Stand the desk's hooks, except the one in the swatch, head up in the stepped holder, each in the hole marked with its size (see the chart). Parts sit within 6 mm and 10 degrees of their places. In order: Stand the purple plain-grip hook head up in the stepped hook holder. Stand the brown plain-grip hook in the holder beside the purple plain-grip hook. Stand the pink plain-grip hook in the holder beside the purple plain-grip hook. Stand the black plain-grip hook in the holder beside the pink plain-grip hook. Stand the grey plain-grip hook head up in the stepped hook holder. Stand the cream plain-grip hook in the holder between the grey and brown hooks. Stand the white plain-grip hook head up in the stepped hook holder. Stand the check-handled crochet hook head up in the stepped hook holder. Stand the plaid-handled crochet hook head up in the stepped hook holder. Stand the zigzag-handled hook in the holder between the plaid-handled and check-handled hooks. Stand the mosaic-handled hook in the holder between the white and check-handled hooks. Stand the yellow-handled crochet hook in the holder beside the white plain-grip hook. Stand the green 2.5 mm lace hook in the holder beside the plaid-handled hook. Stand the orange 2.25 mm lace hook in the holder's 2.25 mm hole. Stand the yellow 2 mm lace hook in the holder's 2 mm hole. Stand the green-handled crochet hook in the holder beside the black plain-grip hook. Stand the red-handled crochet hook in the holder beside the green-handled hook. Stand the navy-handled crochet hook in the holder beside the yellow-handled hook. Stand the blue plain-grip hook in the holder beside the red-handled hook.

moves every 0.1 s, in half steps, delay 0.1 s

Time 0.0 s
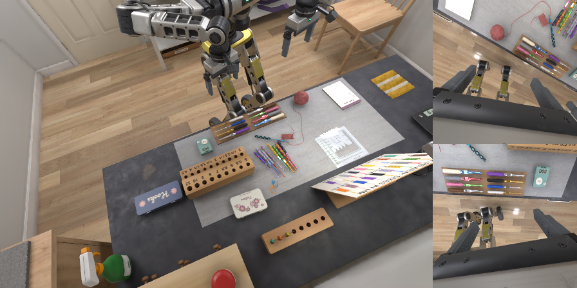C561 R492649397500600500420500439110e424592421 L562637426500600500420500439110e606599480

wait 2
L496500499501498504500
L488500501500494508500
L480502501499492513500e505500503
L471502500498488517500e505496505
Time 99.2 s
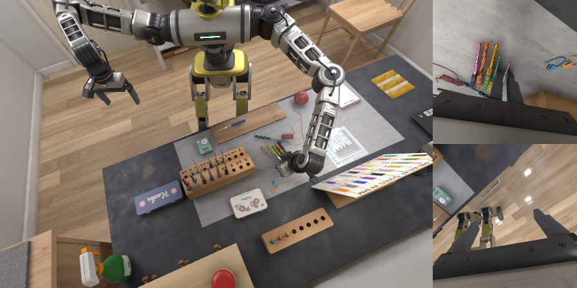C561 R395649385500600500400500507110e359592448 L544708339474589537418500443009e580637384

L500500500
hold
L500496500
L500478500
L496458501498500500500e513476501
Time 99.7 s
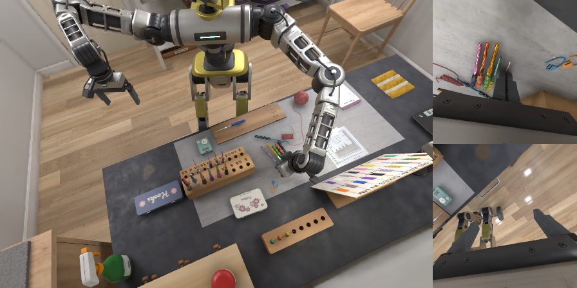C561 R395649385500600500400500507110e359592448 L544707339474589537418500443002e580637384

L486442503485506495500e529460512
L475434508469510491500e545450525
L456428512458514487500e544452529
L436424517454516488500
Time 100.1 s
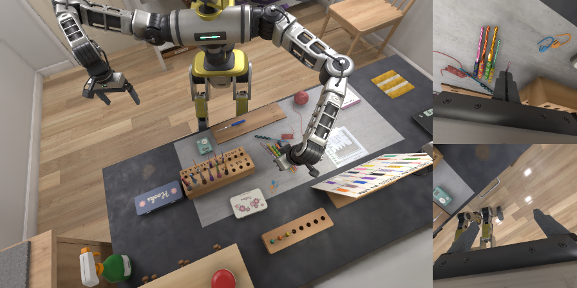C561 R395649385500600500400500507110e359592448 L541696339479594527416497446002e586629386

L420426518454516488500
L412432518456516487500
L405438515456516487500
L401444514458514487500
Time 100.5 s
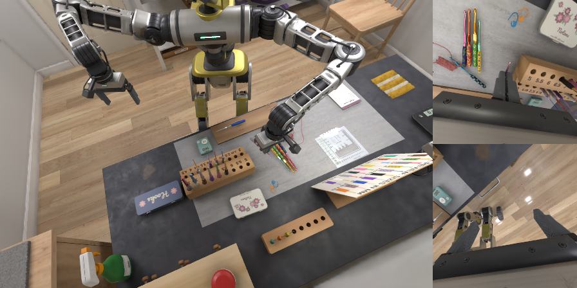C561 R395649385500600500400500507110e359592448 L526681343490599496410489459002e589621388

L398450513459514489500e439466456
L395454507459514489500e423466452
L392458504456516487500e403466450
L389462499454516486500
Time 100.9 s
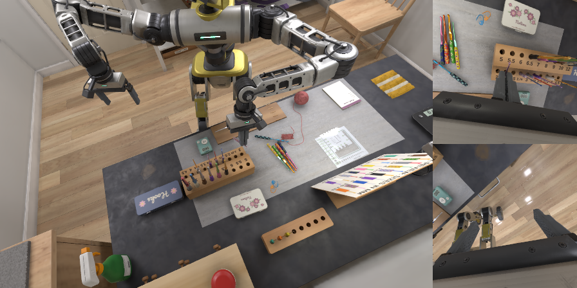C561 R395649385500600500400500507110e359592448 L504670345496594466405486472002e577614380

L389472490450516487500
L393482481447518485500
L405496470447518485500e385496481
L421510460447518485500e399504490
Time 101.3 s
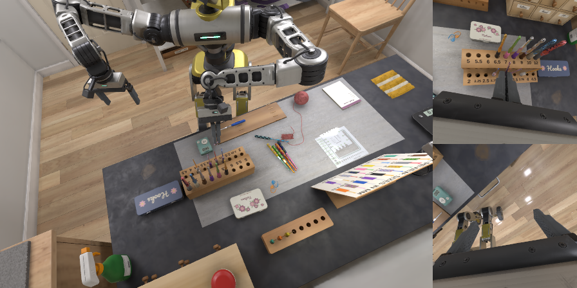C561 R395649385500600500400500507110e360592448 L484664344500579439402489487002e552610371

L447524455452518486500e427514496
L471532455459516489500e451524499
L489524470476508493500
hold
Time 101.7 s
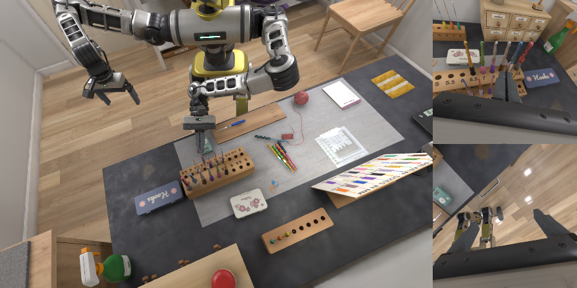C561 R395649385500600500400500507110e359592448 L469667336497552414400498502002e535612370

hold
hold
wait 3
L502500498
hold
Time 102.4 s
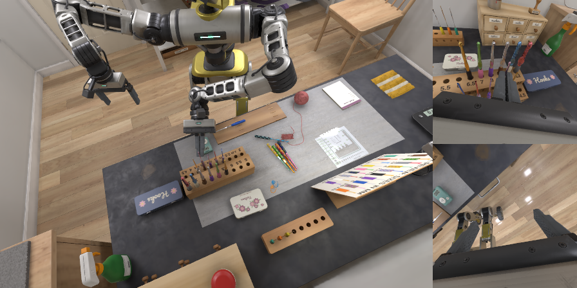C561 R395649385500600500400500507110e359592448 L468669333496546411400500504002e535613370

hold
hold
L500514502
L498528502500502498500
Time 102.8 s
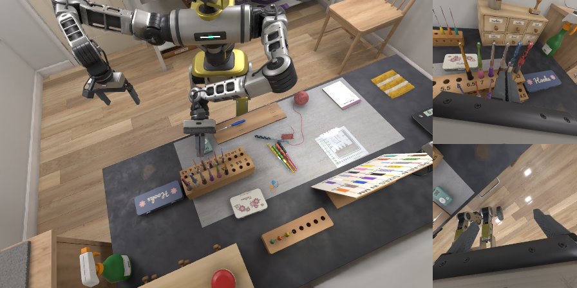C561 R395649385500600500400500507110e359592448 L468669333496546411400500504002e535613370

L498534500
L498534500
L500534500
L500534502e490514500
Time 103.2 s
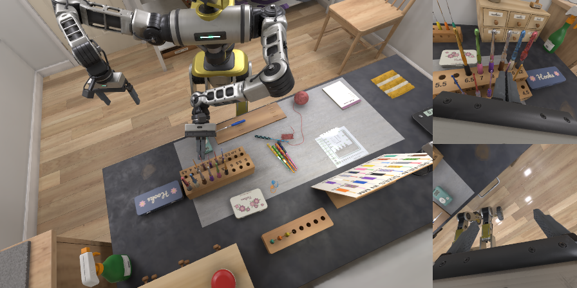C561 R395649385500600500400500507110e359592448 L468675333496546411400501505002e534618369

L500520500e494508499
L500506500e496500501
Le500500500
hold
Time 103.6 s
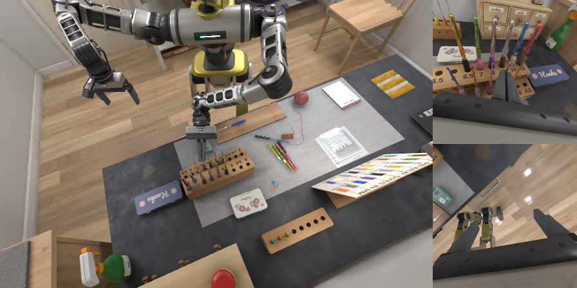C561 R395649385500600500400500507110e359592448 L468679333496546411400500505002e532620369

L500502500500500500510
L500502500500500500509
hold
hold
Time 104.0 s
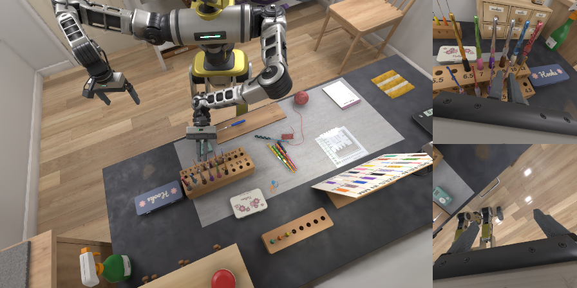C561 R395649385500600500400500507110e359592448 L468680333496546411400500505011e532620369

L500498502
L502492516
L503480530504498501500
L512454534521492501500
L524432532538484504500e539450501
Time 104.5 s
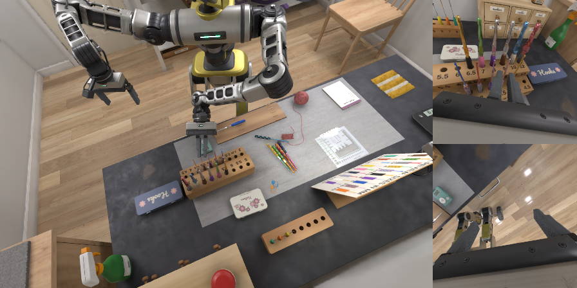C561 R395649385500600500400500507110e359592448 L469677338497548413400500504011e533619369

L549434526548478503500
L570448521552476505503
L595470511555476506500
L610490504554478504495e609494518
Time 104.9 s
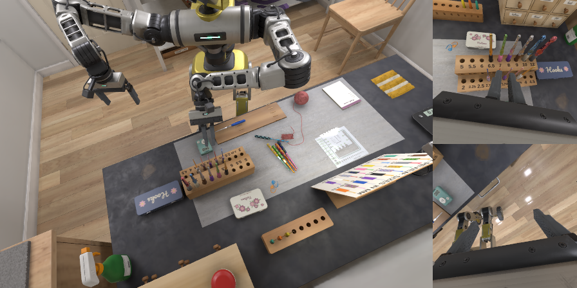C561 R395649385500600500400500507110e360592448 L480664343506575434401498488014e545610370

L616508496550478505500e606504525
L617520490546480504500e597516529
L614532486544480502500e583522530
L611538485542482503500e571522531
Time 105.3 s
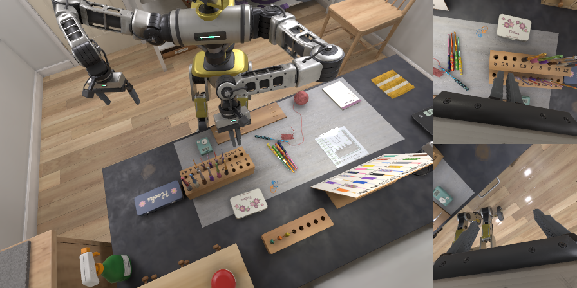C561 R395649385500600500400500507110e359592448 L505667342511594467404502473008e567611375

L609544481542482503500
L606546480540482503500
L602552481540482503500
L598554482540482503500
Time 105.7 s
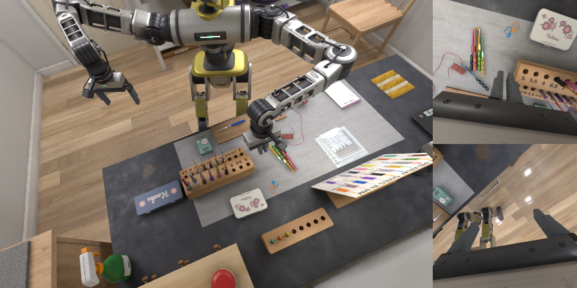C561 R395649385500600500400500507110e359592448 L527676338511599498408509462008e579617381

L592560481542482503500
L584562483544482502500
L567558487544482502500
L551550490539484501500
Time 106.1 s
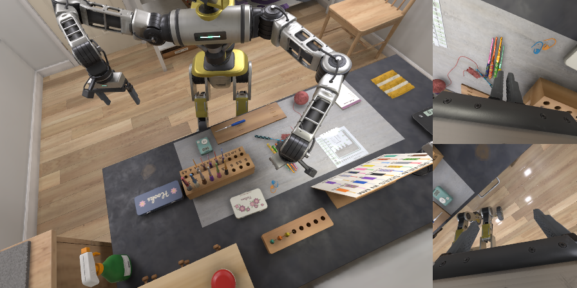C561 R395649385500600500400500507110e359592448 L546689334506595531413520455008e579624380

L530544497529488502500
L517538502519490502500
L507522503510494500500
L502508502
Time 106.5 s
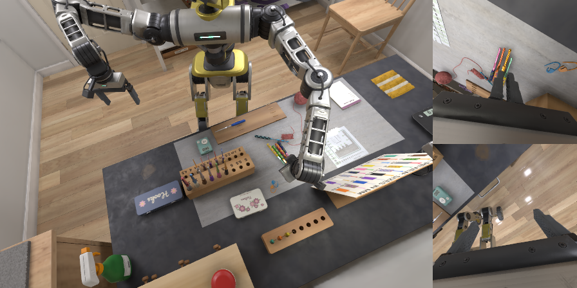C561 R395649385500600500400500507110e359592448 L552697334501587549417528452008e567632376

hold
L502500500
hold
L498502500
L495512507
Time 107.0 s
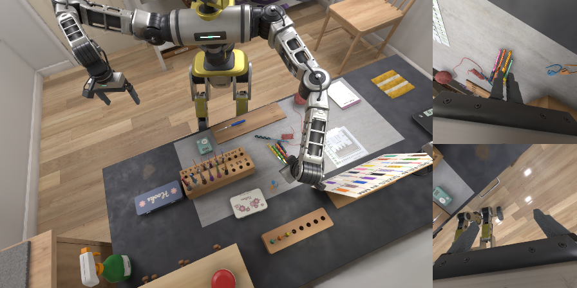C561 R395649385500600500400500507110e359592448 L552698334501587550417529452008e566633375

L491522514498502502500
L489528517
L489528517e512506506
L490528519
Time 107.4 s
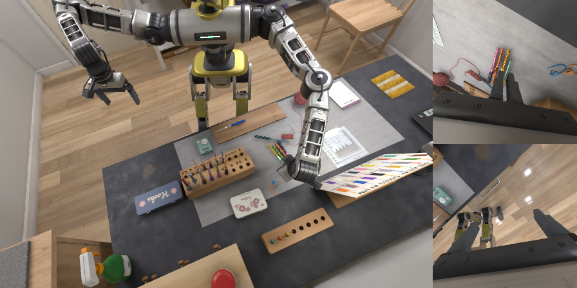C561 R395649385500600500400500507110e359592448 L551701336501587549416528453008e568635377

L489526517
L490518509500506500500
L489506498500512502500
L488500494497514505500
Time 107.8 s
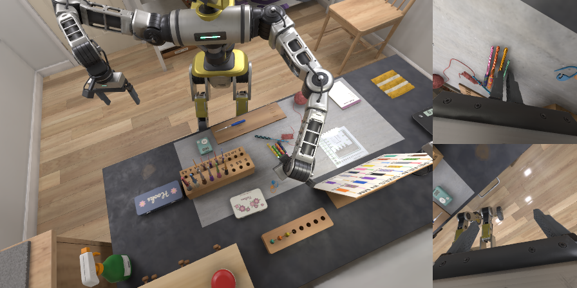C561 R395649385500600500400500507110e359592448 L548707340502587549415528454008e569636377

L493500495496510509500
L498502498492506518500
L500504500487502525500
L502502500486500530500
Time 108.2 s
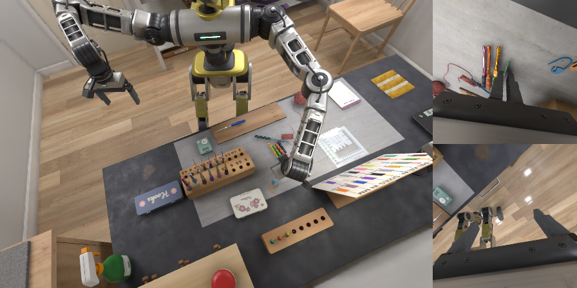C561 R395649385500600500400500507110e359592448 L547707339499589546410520460008e571636378

L502502500488500527500
L500500500491500516500
L500500500497500507492
hold
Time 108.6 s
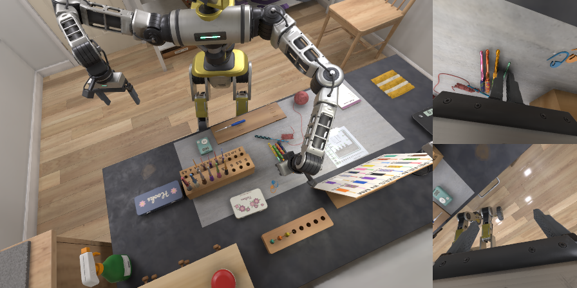C561 R395649385500600500400500507110e359592448 L547707339483591538409500460008e579637383

hold
hold
L498496500
L498478500
L496456501498500498500
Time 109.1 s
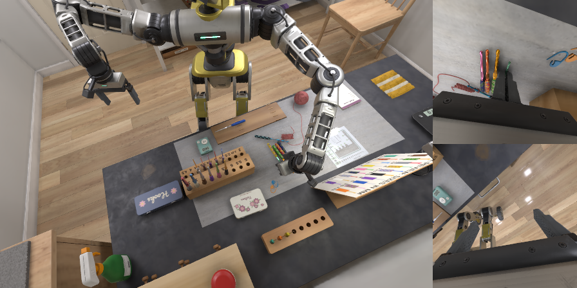C561 R395649385500600500400500507110e359592448 L547707339482590539409500460002e579637383

L484434504487502497500e532460515
L469418507476506495500e539450520
L447414510464508494500
L428420510457510491500
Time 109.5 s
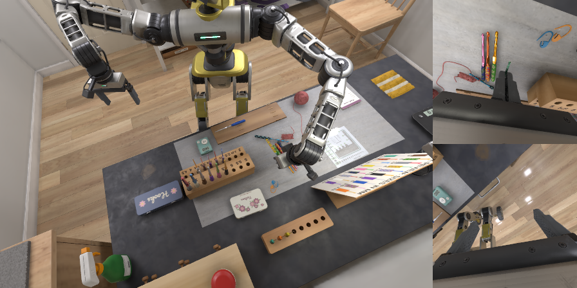C561 R395649385500600500400500507110e359592448 L544694339485594530408498462002e585630385

L414428511455512492500
L406432511457512493500
L400440510459510493500
L395446509459508493500e453464466
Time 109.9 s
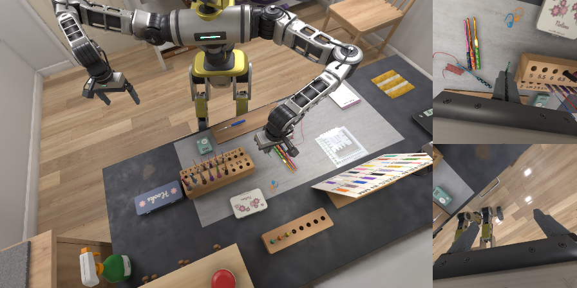C561 R395649385500600500400500507110e359592448 L527679342492600500405493471002e587622387

L391452506459508493500e439468458
L390456504461510492500e422472454
L388462503461510492500e410470455
L385468500459510493500
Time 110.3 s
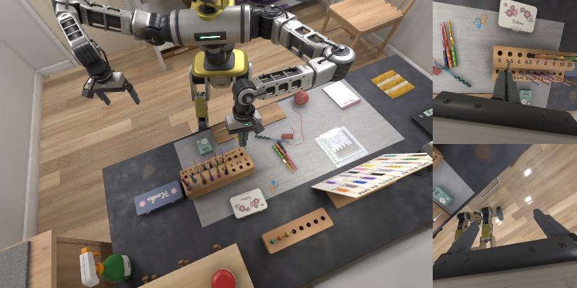C561 R395648385500600500400500507110e359592448 L504668343497596471403491479002e575616378

L384472496457510493500
L383476490455510492500
L383486482451512491500
L386494475446512490500e373490494
